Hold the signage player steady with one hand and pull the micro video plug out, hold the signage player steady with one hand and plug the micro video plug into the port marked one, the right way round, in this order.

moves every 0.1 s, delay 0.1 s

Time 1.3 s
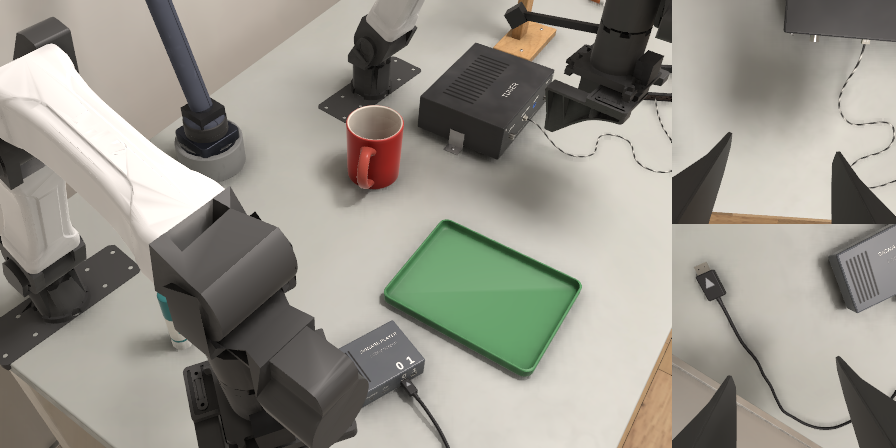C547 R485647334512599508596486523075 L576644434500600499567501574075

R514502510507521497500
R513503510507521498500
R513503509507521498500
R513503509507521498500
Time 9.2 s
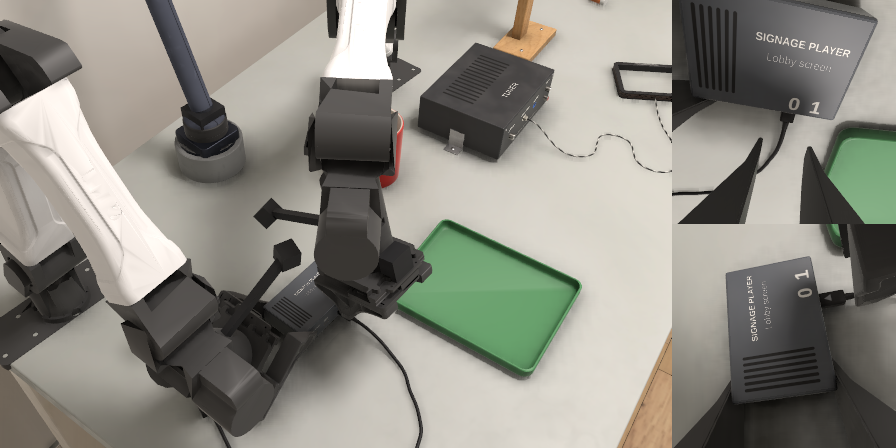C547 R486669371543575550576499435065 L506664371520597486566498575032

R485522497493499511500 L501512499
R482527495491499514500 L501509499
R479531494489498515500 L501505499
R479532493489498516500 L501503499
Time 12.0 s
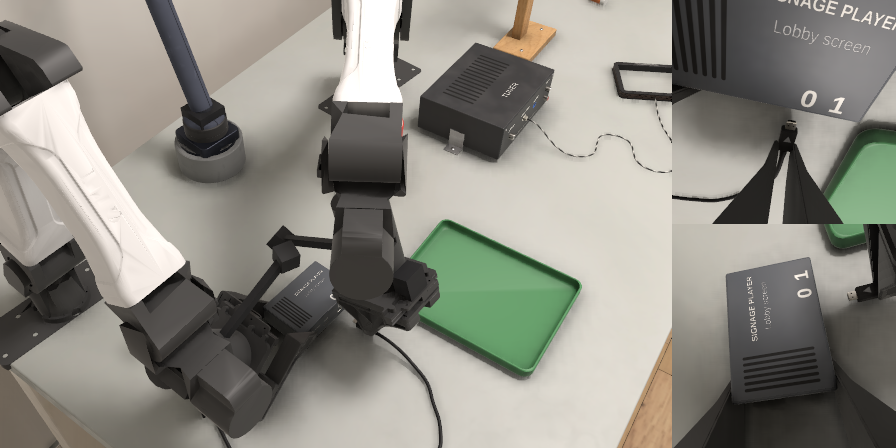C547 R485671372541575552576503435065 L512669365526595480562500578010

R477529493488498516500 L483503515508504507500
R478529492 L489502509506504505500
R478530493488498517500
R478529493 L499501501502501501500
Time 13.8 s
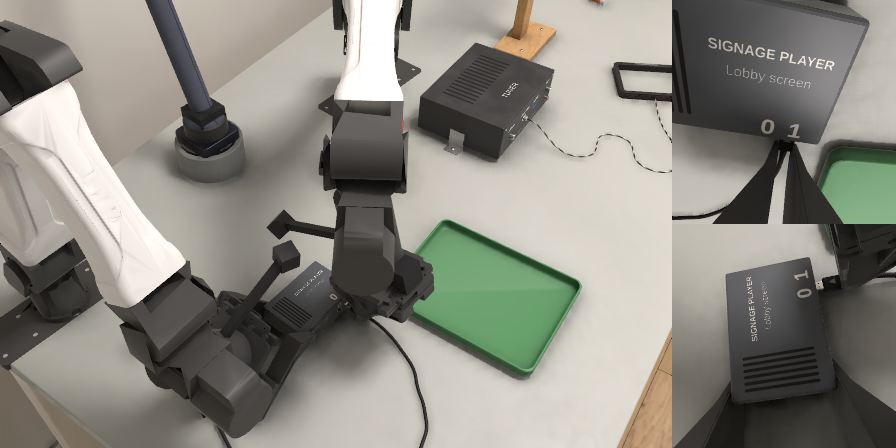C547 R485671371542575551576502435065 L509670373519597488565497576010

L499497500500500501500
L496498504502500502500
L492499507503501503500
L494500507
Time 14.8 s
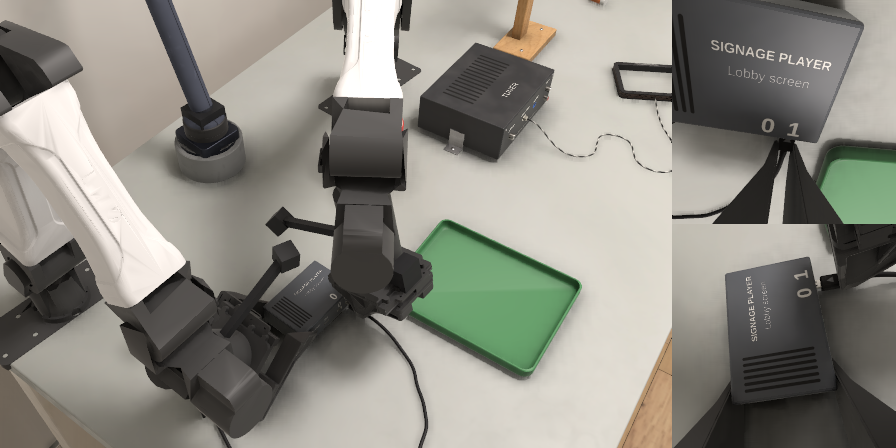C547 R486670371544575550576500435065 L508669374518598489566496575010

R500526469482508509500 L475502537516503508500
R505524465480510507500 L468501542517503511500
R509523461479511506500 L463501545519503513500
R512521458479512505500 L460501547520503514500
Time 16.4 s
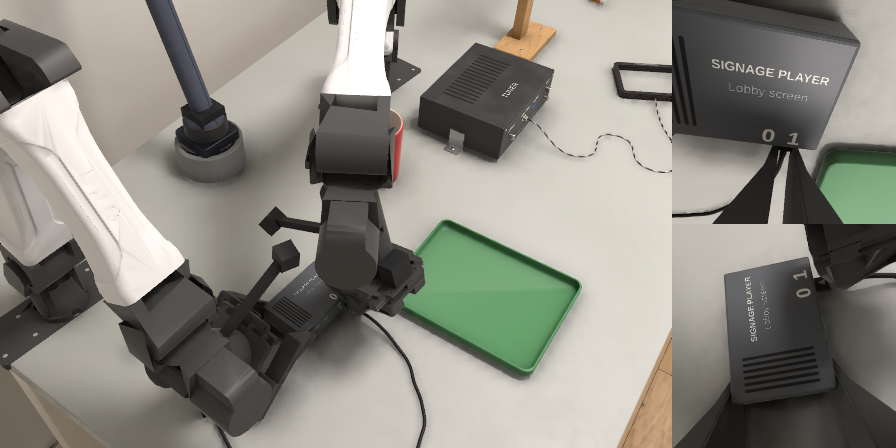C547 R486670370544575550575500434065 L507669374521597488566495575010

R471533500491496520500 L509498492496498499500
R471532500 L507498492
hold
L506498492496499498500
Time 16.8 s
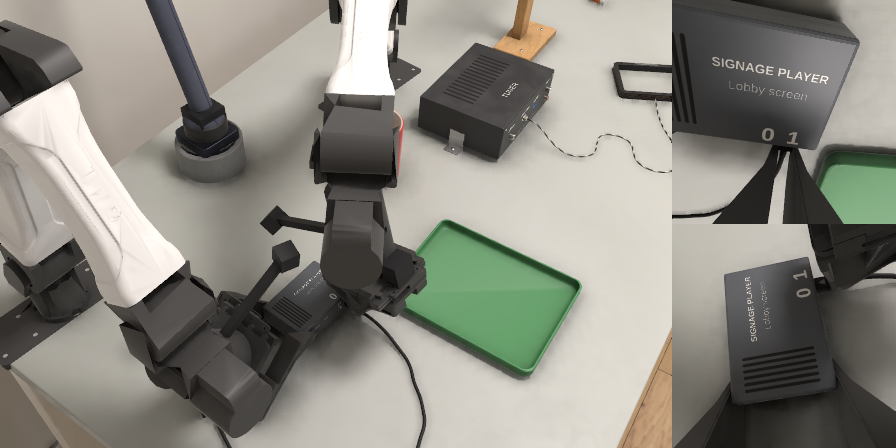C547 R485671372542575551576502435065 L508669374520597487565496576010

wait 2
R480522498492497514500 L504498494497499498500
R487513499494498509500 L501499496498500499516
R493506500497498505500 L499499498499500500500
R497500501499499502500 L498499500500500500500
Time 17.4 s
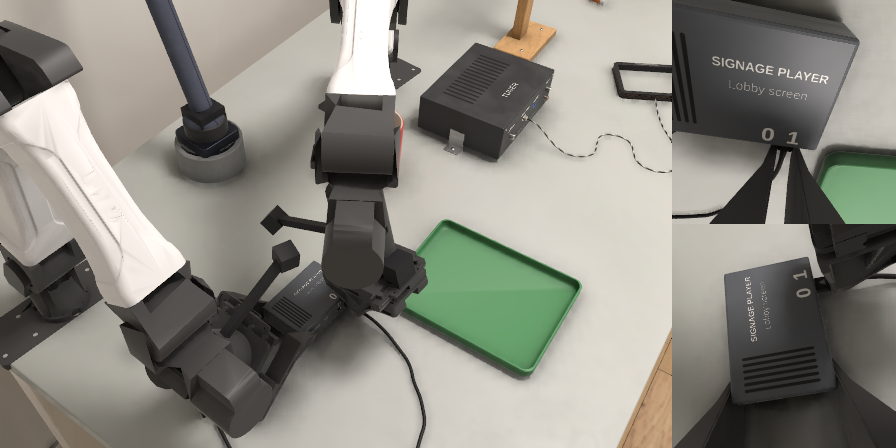C547 R486670371543575551576500435065 L508669374520597487565497576023

R498499502499499502500 L498499500
L499499500500500500500
L500497500
L500493500
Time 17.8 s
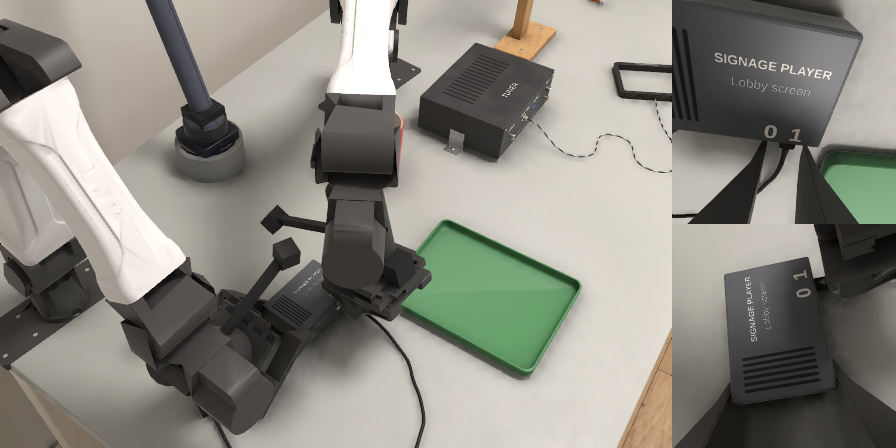C547 R486669372543574551576499435065 L507669374519597487565497576026

L500488501
L501483503
L504478507
R498502500500500502500 L507474510
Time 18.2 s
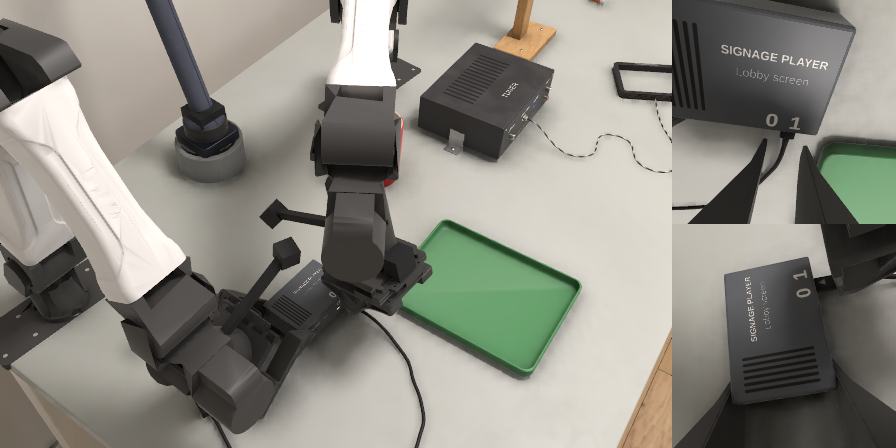C547 R486669372543575551576500436065 L508666374520597488565497576026

R500501497500501502500 L511472513
R503501494500502502500 L515473517
R509500488500504502500 L518476521
R515500482500507501500 L519480524
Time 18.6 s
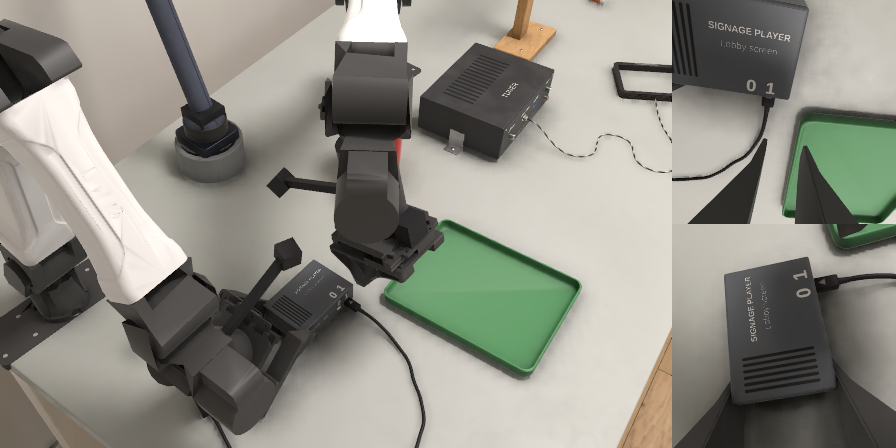C547 R486669371543575551576500435065 L511656379520597487565497576026

R521500476500510501500 L518484524
R524500473500511501500 L515489521
R526500470500512501500 L510494514
R526500470500512500500 L504497506
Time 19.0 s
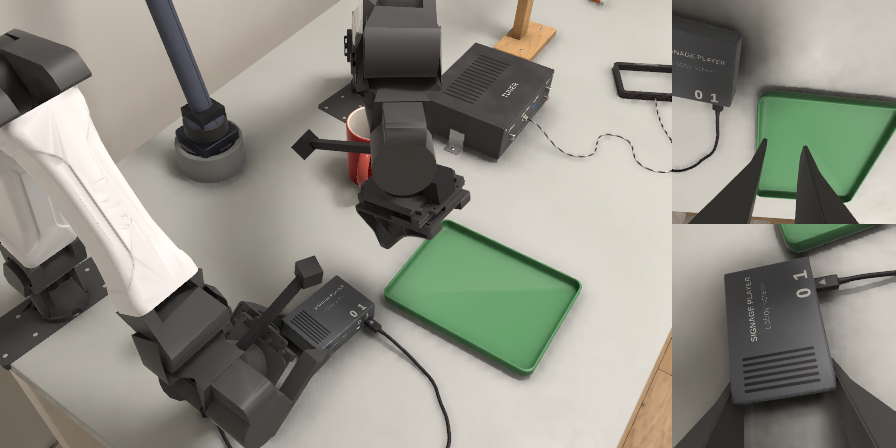C547 R493669363547575547569501428065 L518651387520597488565496576026

R523501473500511500500
R520501477500509500500
R515501482499507501500
R511502486499506501510
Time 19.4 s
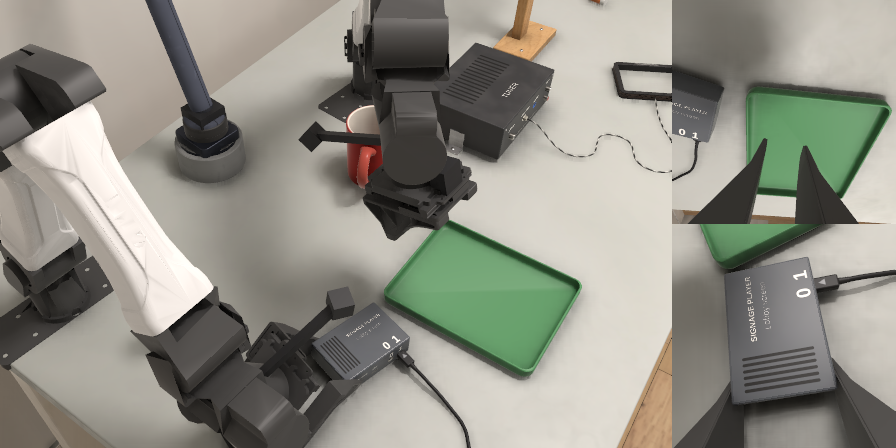C547 R501669355552574541560502420065 L519650389520597488565496576026

R506502491
hold
hold
hold
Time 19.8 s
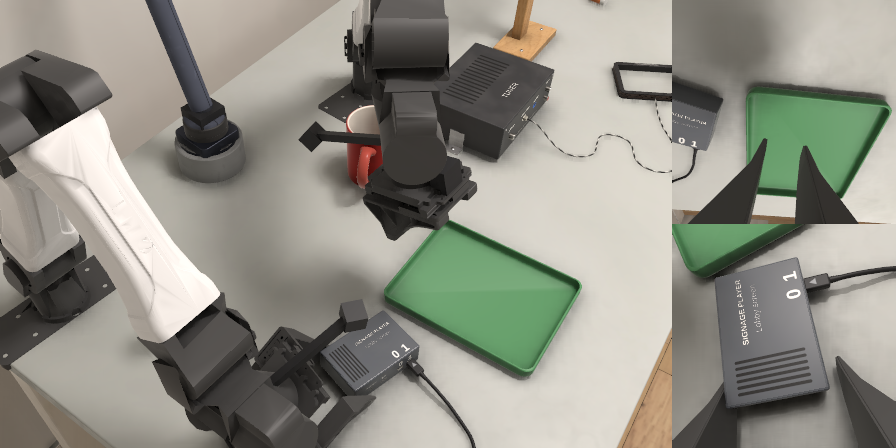C547 R503669352554575539557502418075 L519650389520597488565496576026

R500498496
R499494495
R497488494
R495484494
R493479494
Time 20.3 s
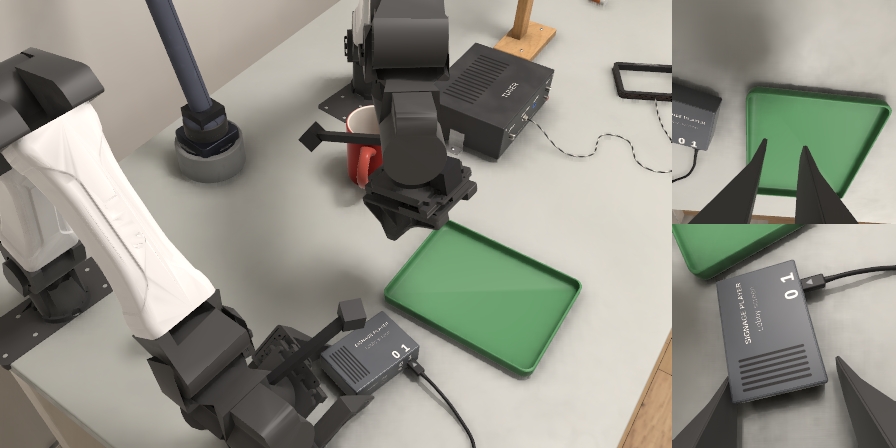C547 R503666351554575538556502417075 L519650389520597488565496576026

R491475494
R491474493
R492477494
R495484496
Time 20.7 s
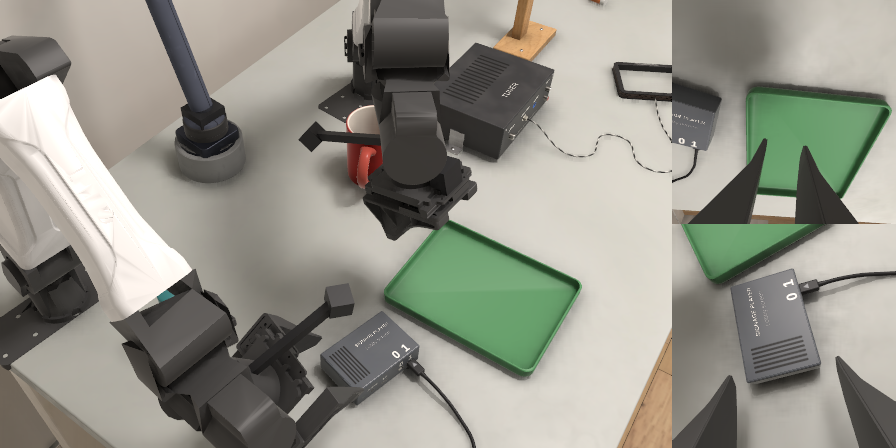C547 R500658348554575538556502417075 L519650389520597488565496576026

R497491499
R499496500500499499500
hold
hold
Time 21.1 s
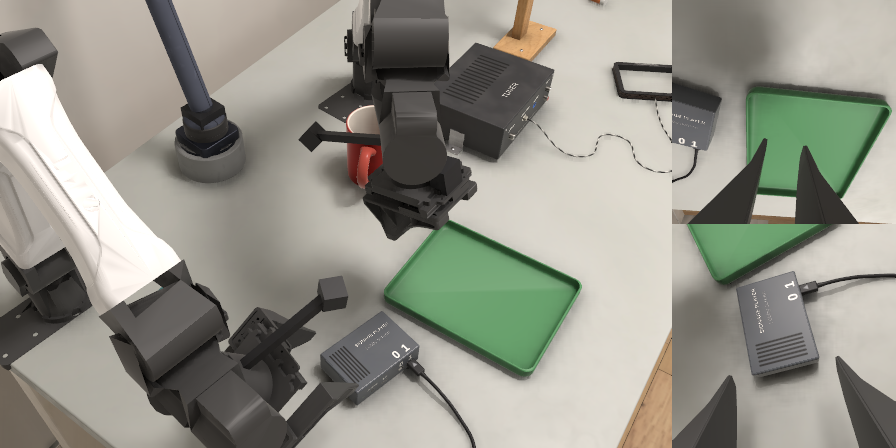C547 R498655347554575538556502417075 L519650389520597488565496576026

hold
hold
hold
hold
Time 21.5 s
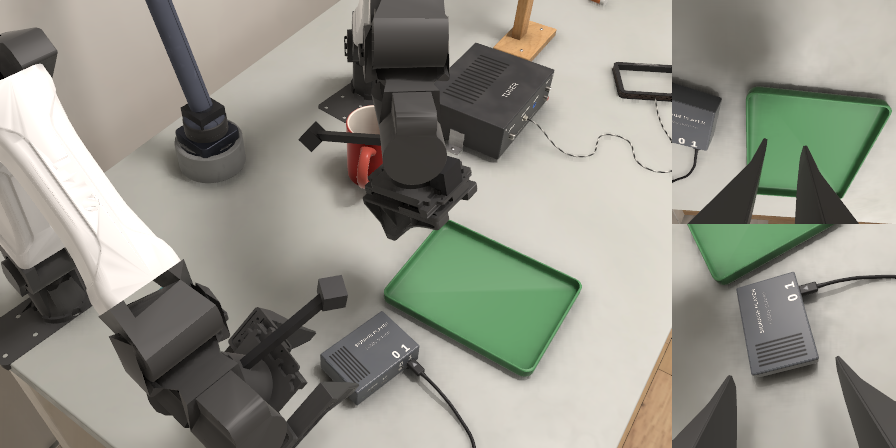C547 R498655347554575538556502417075 L519650389520597488565496576026

hold
hold
hold
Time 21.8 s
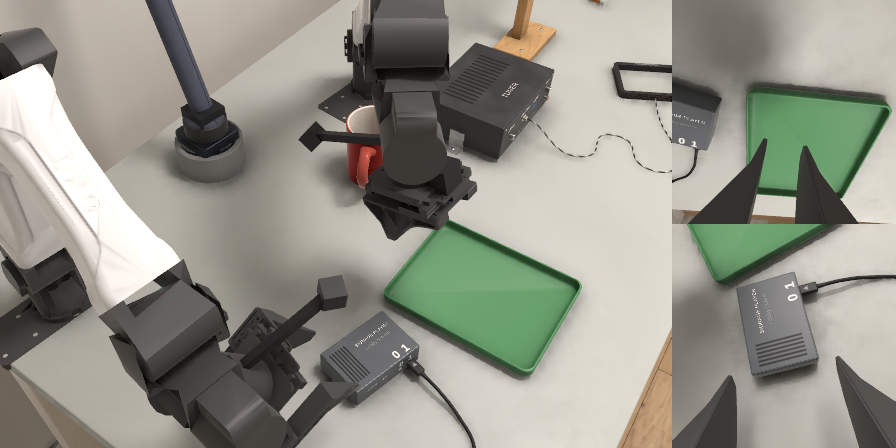C547 R498655347554575538556502417075 L519650389520597488565496576026

hold
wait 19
R500499501
done
